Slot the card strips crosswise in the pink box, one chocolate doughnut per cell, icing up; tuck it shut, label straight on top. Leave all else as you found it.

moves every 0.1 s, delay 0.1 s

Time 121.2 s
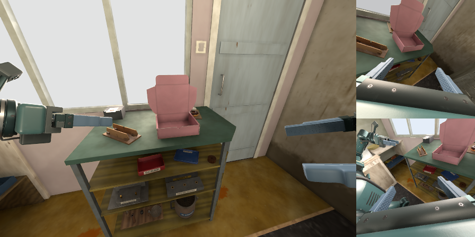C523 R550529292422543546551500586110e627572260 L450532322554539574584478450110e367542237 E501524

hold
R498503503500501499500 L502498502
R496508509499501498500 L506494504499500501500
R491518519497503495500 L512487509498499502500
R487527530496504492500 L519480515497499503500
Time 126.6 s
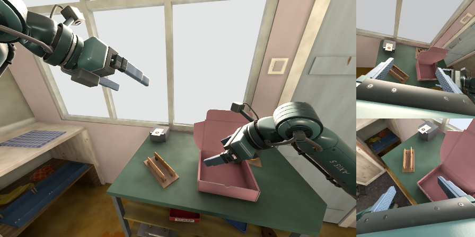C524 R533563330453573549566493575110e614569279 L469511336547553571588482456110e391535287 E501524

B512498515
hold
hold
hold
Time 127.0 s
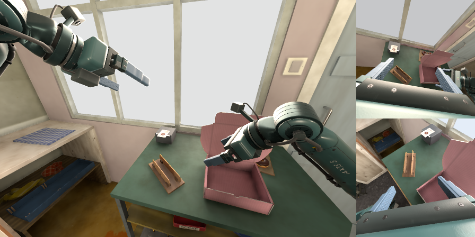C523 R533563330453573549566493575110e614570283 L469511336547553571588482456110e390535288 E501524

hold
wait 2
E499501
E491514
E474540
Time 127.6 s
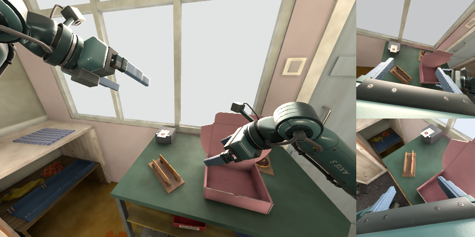C524 R533563330453573549566493575110e614570283 L469511336546553571588482456110e390535288 E501524

E457568
E448583
E454573
hold
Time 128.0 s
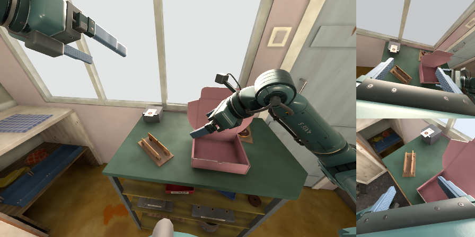C536 R518558335446573542555493583110e605565299 L455507332536553577593482468110e383530273 E493536

hold
hold
hold
hold
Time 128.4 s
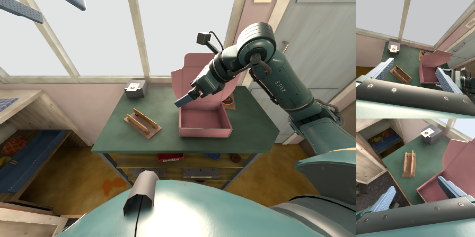C545 R507555338442573536547493588110e597562311 L444504329528553580596482478110e379527263 E487546

hold
hold
R494504503499501498460
R486510507499502496460
R474517513498503493460
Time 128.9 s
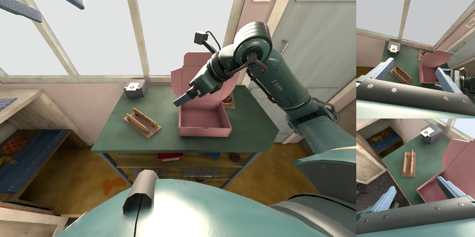C545 R505557339445575536548493588099e594562313 L444504329528553580596482478110e379527263 E487546

R465523518497504490460
R460527521496505490460
R458528523497506491460
R458528523498506493460
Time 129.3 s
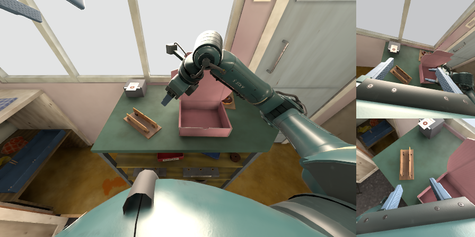C545 R489568348458583535552490585063e575562321 L444504329528553580596482478110e379527263 E487546

R459528523498505495460
R459530523497504497465
R459531522497504499500
R459533521496504500500
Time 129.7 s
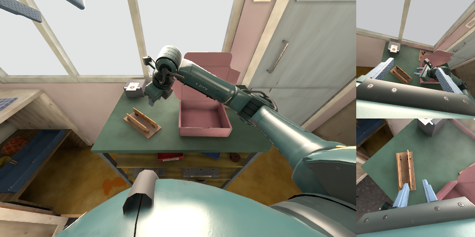C545 R474578356465587534556491582031e562562323 L444504329528553580596482478110e379527263 E487546

R460534519495504500500
R462536517495504500500
R464535515494504501500
R473528511495503501500
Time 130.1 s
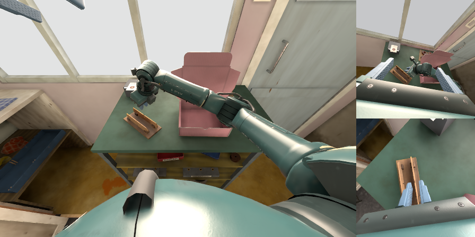C545 R456594365467590529562497579019e541564321 L444504329528553580596482478110e379527263 E487546

R482519507497502501500
R492510503
R497504501499500500500
hold
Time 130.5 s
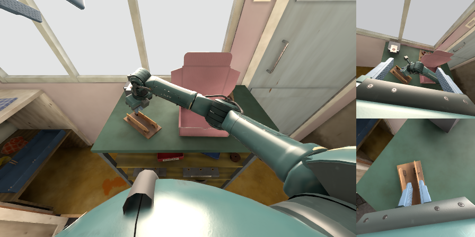C545 R451599366467591527563499578019e535564320 L444504329528553580596482478110e379527263 E487546

hold
hold
R500505503500501501500
R499511506500502501500
R499520507
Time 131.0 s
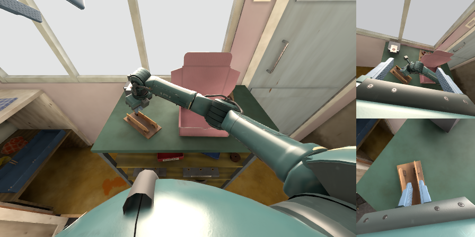C545 R451601367467591527564500577019e535565320 L444504329528553580596482478110e379527263 E487546

R498525505501501500500
R499523502
R500516500
R500508500
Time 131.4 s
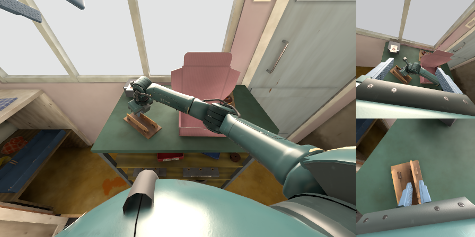C545 R451609369468590528565500576019e534567318 L444504329528553580596482478110e379527263 E487546

hold
hold
R500500500500500500482
hold
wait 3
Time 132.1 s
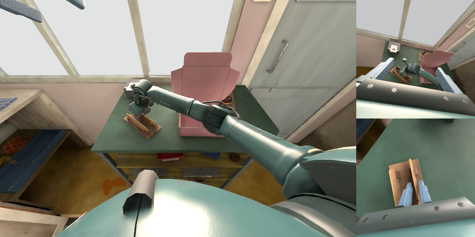C545 R451611369468590528565500576019e534568318 L444504329528553580596482478110e379527263 E487546

hold
hold
hold
hold
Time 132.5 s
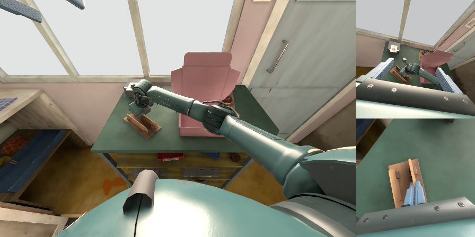C545 R451611369468590528565500576002e534568318 L444504329528553580596482478110e379527263 E487546

hold
hold
R500493500
R500484500
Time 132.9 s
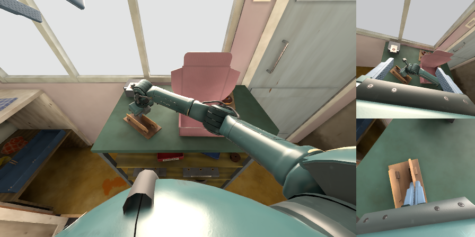C545 R451610369468590528565500576002e534568318 L444504329528553580596482478110e379527263 E487546

R500472500
R501466501
R505470501e502491504
R511480502501498499500
